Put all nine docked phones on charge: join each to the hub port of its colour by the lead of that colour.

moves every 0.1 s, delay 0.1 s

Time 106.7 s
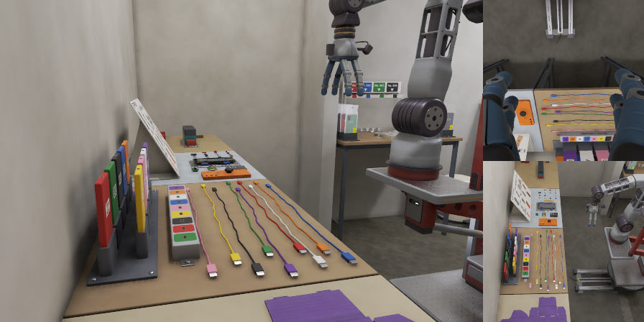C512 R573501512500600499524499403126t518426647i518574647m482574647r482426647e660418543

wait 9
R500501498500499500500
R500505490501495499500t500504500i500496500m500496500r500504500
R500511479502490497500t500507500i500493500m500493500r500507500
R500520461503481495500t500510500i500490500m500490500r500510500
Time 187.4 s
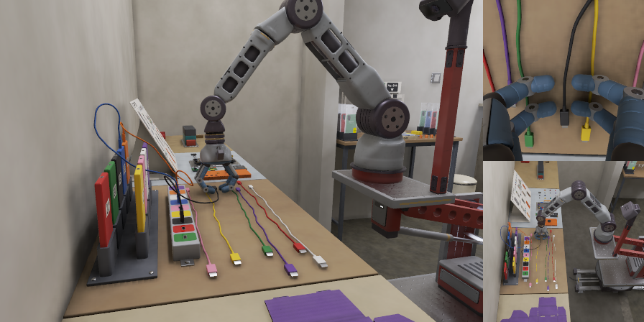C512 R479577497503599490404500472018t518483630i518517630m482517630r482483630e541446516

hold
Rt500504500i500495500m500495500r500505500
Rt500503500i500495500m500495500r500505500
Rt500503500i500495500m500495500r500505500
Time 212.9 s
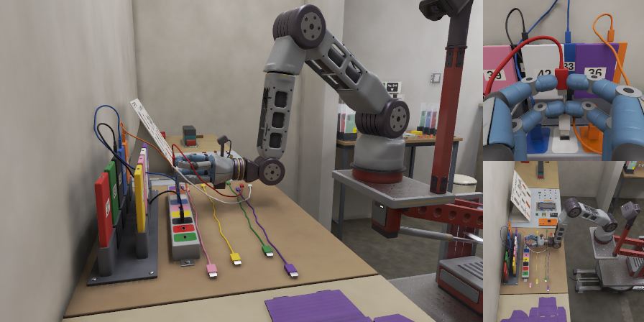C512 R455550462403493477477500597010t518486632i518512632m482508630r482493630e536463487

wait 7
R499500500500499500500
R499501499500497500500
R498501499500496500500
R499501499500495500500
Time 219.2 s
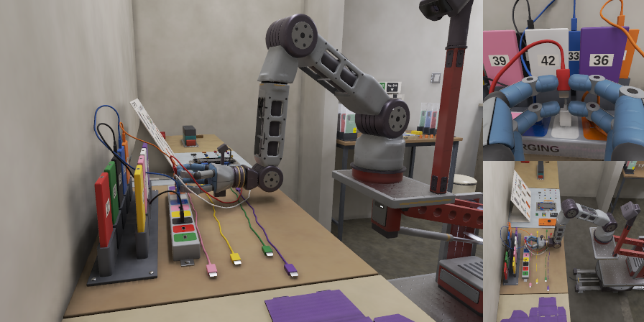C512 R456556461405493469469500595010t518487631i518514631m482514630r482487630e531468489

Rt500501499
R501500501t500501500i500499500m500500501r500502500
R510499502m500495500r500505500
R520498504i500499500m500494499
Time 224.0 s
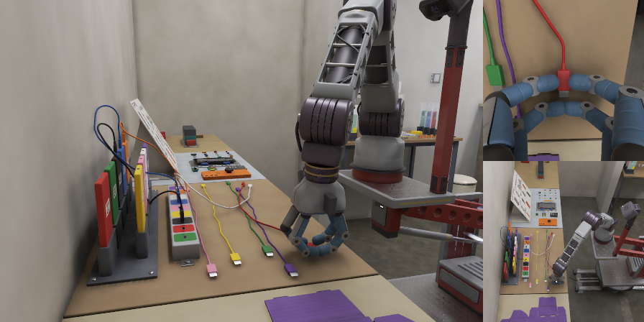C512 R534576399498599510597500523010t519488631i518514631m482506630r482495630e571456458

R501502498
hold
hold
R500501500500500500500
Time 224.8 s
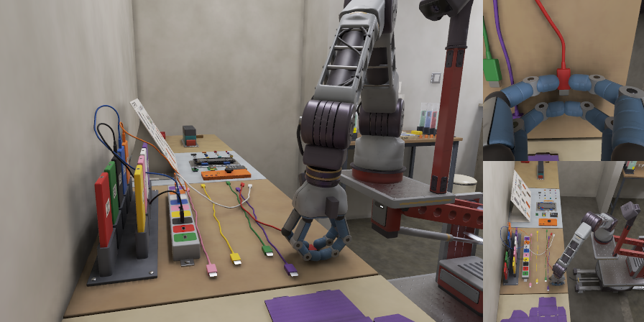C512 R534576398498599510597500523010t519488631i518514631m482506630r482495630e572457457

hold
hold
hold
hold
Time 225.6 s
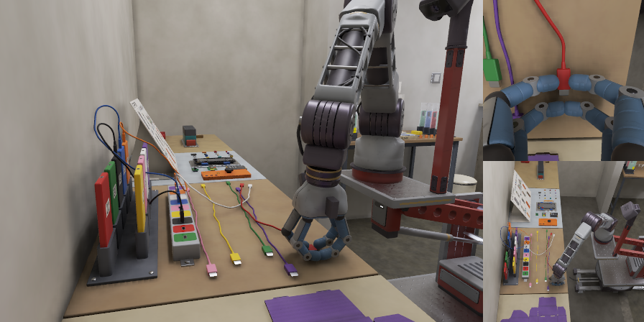C512 R534576398498599510597500523010t519488631i518514631m482506630r482495630e572457457

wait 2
Rt500507495i500490494m500491495r500509495
Rt500503498i500495498m500496498r500504498
Rt500499500i500500501m500499500r500501500
Ri500501500m500501500r500499500
Rt500499500
Rt500498500i500502500m500501499r500499499
Rt500497500i500503500m500502499r500498499
Rt500494500i500506500m500506500r500494500
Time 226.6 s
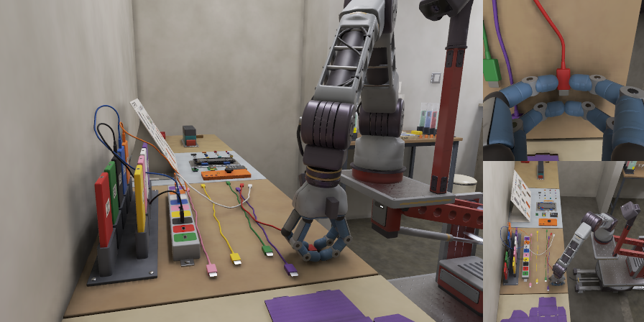C512 R534576398498599510597500523013t519486631i518515631m482508630r482493630e572457457

Rt500496500i500504500m500508501r500490501
Rt500499500
Ri500499499
Ri500498500m500502500r500498500
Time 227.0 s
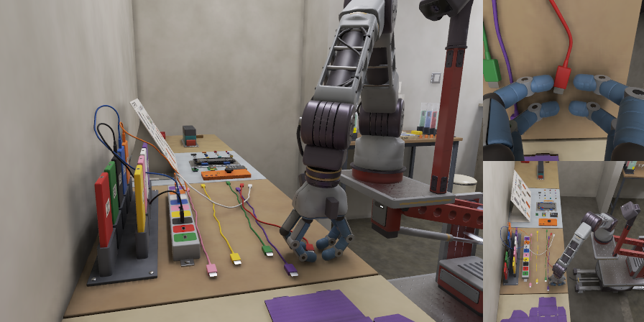C512 R534576398498599510597500523021t519482631i518519631m482515631r482484631e572457457

Ri500498500
Ri500499500
hold
R500495501
R499488503
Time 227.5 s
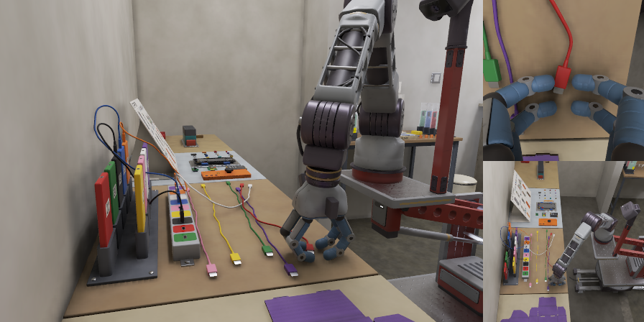C512 R534575398498599510597500523019t519483631i518517631m482517631r482483631e572456458

R497481512
R495477523
R494484529500499500500
R494498529
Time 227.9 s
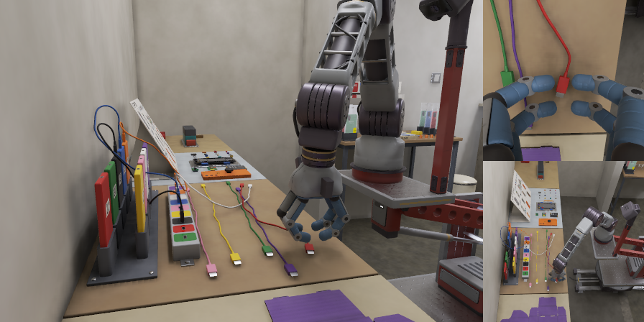C512 R532567407498599510597500523019t519483631i518517631m482517631r482483631e572449465

R496508521
R498509510
R499507503
hold
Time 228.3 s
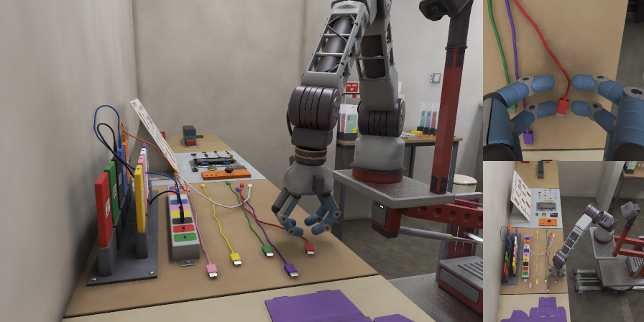C512 R531571412498599510597500524019t519483631i518517631m482517631r482483631e571448467

hold
hold
R501501499500504500500
R502501500500508500500
R503501500500509500500
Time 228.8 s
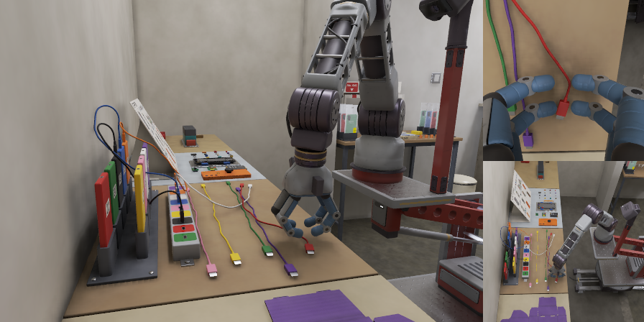C512 R531571412498599510598500520019t519483631i518517631m482517631r482483631e571448467

R503501500500509500500
R503503500500510500500
R503504501500510500500
R502504501500510500500
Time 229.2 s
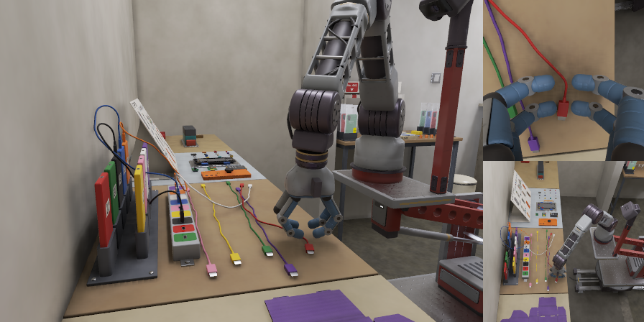C512 R532572412499599510600500506019t519483631i518517631m482517631r482483631e571449466

R502504500500509500500
R502507500500507500500
R501509500
R500509500500501500500
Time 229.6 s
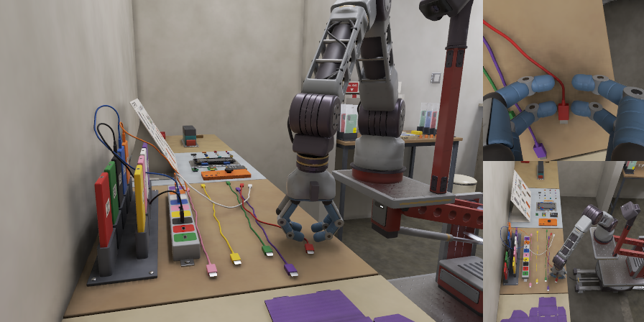C512 R533574412501599510600500494019t519483631i518517631m482517631r482483631e570450465

R500506500
hold
hold
Rt500502500i500498500m500498500r500502500
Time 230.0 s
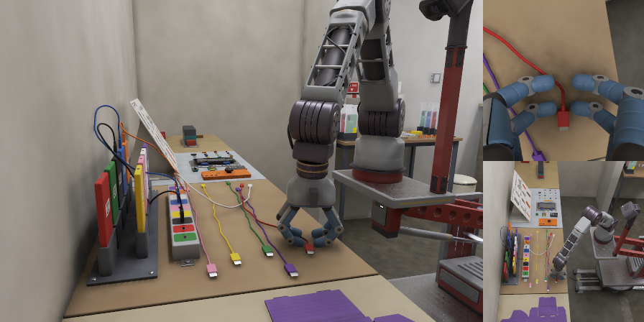C512 R533576412501599510600500493019t519483631i518517631m482517631r482483631e570451465

Rt500505500i500495500m500495500r500505500
Ri500495500m500495500r500505500
Rt500504500i500494500m500495500r500505500
Rt500504500i500494500m500495500r500505500
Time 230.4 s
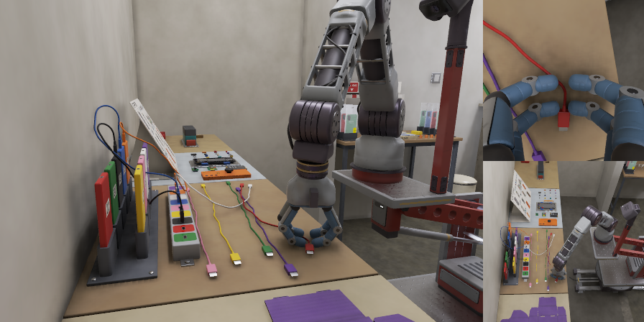C512 R533576412501599510600500493009t519488631i518513631m482512631r482488631e570451465

Ri500494500m500495500r500505500
Rt500504500i500494500m500495500r500505500
Rt500504500i500494500m500495500r500505500
Rt500505499i500494499m500500499r500501499
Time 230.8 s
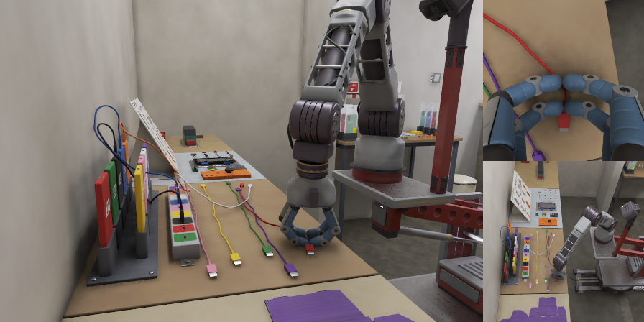C512 R533576412501599510600500493000t519492631i518506631m482508632r482492632e570451465

Rt500505499i500494499m500500499
Rt500505499r500500499
Rt500506499
hold
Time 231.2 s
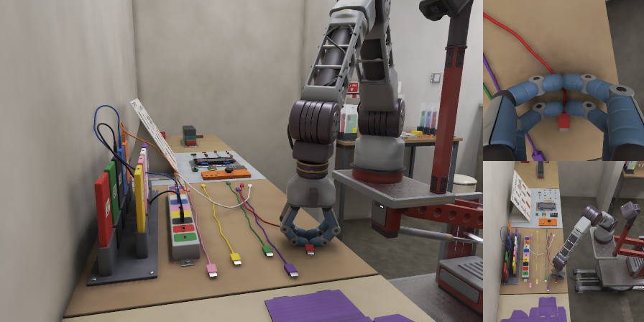C512 R533576412501599510600500493000t519494633i518506633m482509631r482492631e570451465

Rt500503497i500493496m500496498r500504498
Rt500505496i500490494m500493497r500507497
hold
Rm500494497r500506497
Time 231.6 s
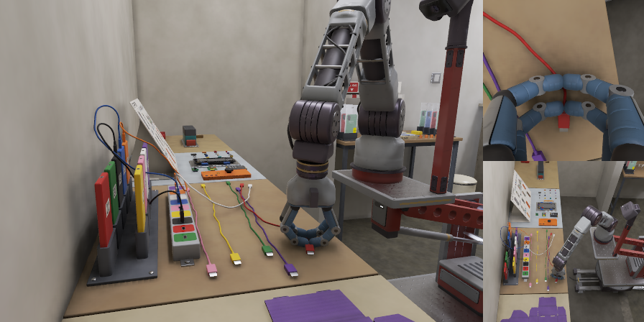C512 R533576412501599510600500493000t519494632i518505633m482508631r482493631e570451465

hold
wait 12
R499491503
R498480507500500501500
R496463514500499502500
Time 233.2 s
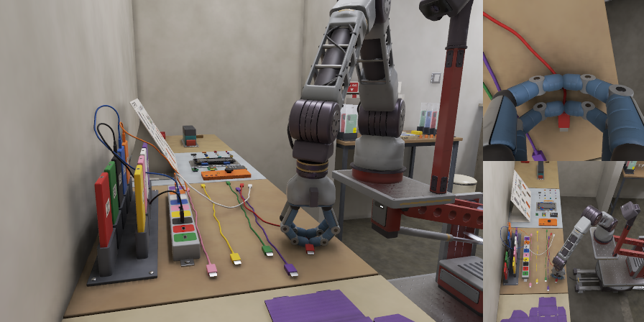C512 R533574413501599510600500493000t519494632i518505633m482508631r482493631e571448467

R493451521500498502500
R491443527500497503500
R490443530500497503500
R490443532500497503500
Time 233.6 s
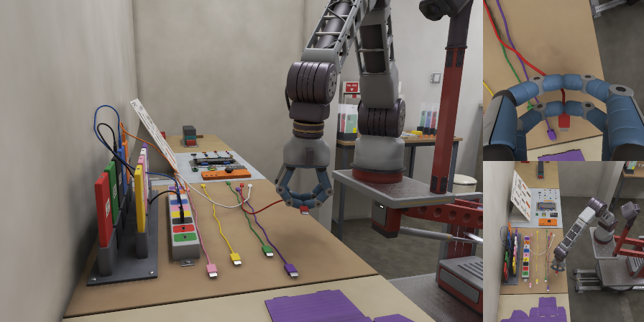C512 R530556421497599510600504496000t519494632i518505633m482508631r482493631e576438478

R489444533501498503500
R489444533501497503500
R489445533500497504500
R489445534500497504500
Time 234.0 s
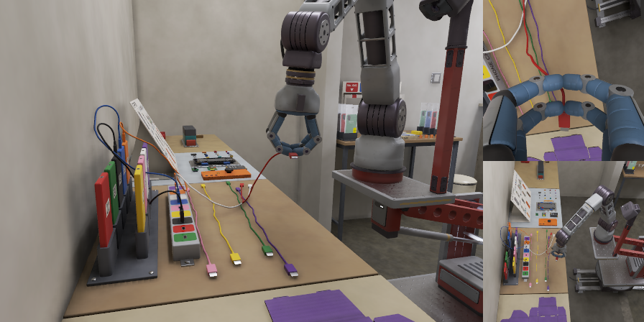C512 R525528437491599509600509501000t519494632i518505633m482508631r482493631e586425499

R489444534501497504500
R489444533501496504500
R490444533500496505500
R491444533500496505500
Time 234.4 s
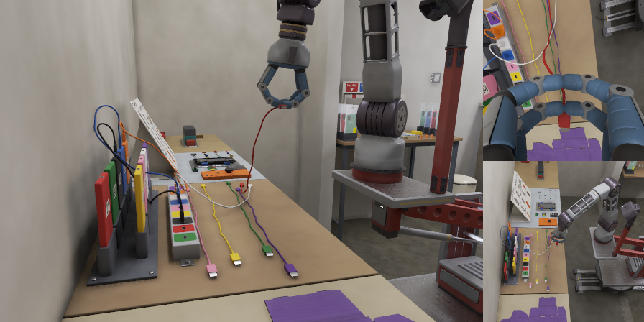C512 R520504452484598508599515506000t519494632i518505633m482508631r482493631e596420514

R492444533500496505500
R492446531500496505500
R494447529500496505500
R496451525501497504500
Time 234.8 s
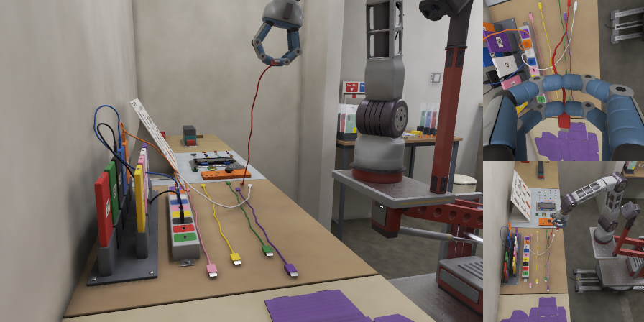C512 R516480466476597506597523512000t519494632i518505633m482508631r482493631e604418523

R498455522501497504500
R500460518500496505500
R503463514500496505500
R508470507500497504500
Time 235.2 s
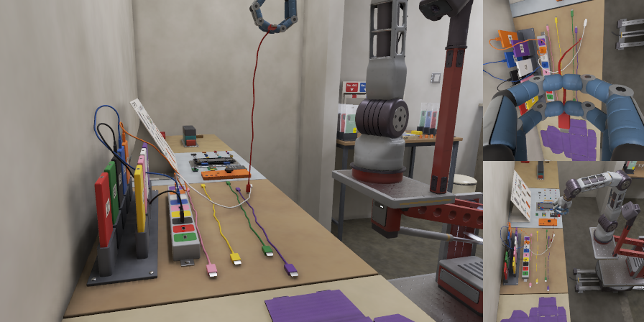C512 R516461475469595504594529517000t519494632i518505633m482508631r482493631e610417528

R512478501500497503500
R514488496500497503500
R513498492
R509502493500500501500
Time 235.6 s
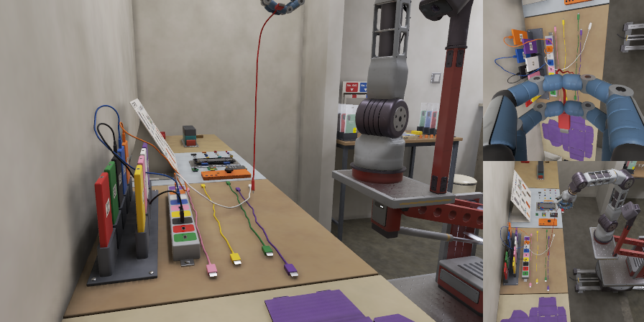C512 R521453475465594503592534521000t519494632i518505633m482508631r482493631e614417531

R505502495
hold
hold
hold
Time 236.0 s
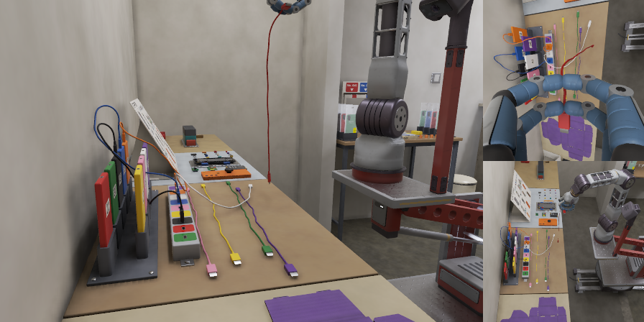C512 R523453473464593503592534521000t519494632i518505633m482508631r482493631e614417531

hold
hold
hold
hold
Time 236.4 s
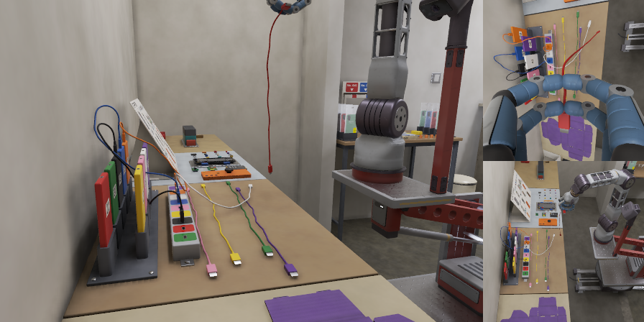C512 R523453473464593503592534521000t519494632i518505633m482508631r482493631e614417531

hold
hold
hold
hold
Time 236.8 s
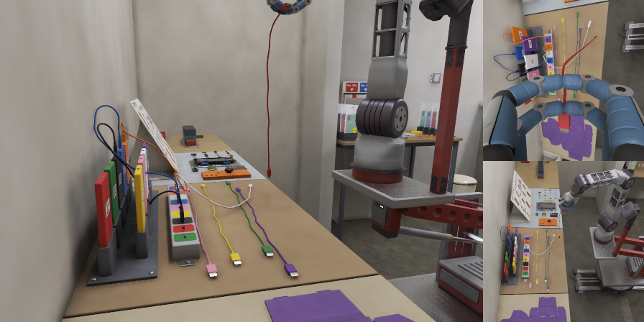C512 R523454473464593503592534521000t519494632i518505633m482508631r482493631e614417531

hold
hold
hold
hold
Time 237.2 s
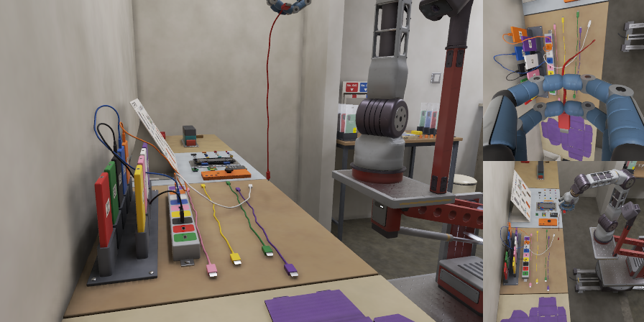C512 R523454473464593503592534521000t519494632i518505633m482508631r482493631e614417531

hold
hold
hold
hold
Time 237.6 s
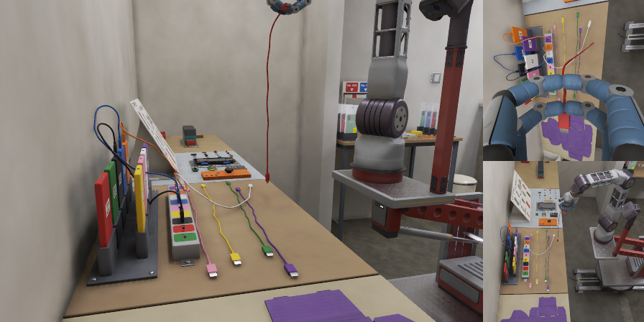C512 R523454473464593503592534521000t519494632i518505633m482508631r482493631e614417531

hold
hold
hold
hold
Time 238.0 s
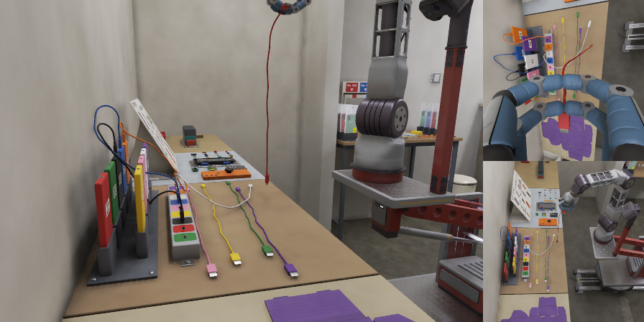C512 R523454473464593503592534521000t519494632i518505633m482508631r482493631e614417531

hold
hold
hold
hold
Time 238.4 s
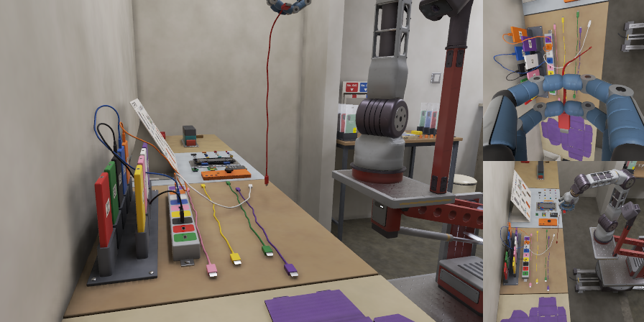C512 R523454473464593503592534521000t519494632i518505633m482508631r482493631e614417531

hold
hold
hold
hold
